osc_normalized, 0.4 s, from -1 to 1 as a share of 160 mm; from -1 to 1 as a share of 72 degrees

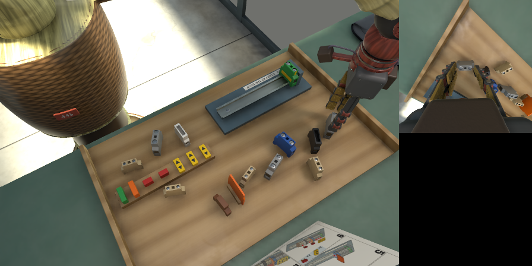R 490 629 80, -1 0 -100, 78 -63 -1, 48. Camera 738 235 644, -48 12 -87, 33 94 -5

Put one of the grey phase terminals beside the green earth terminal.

[-0.001, -0.002, -0.016, 0.003, -0.002, -0.001, 0.59]
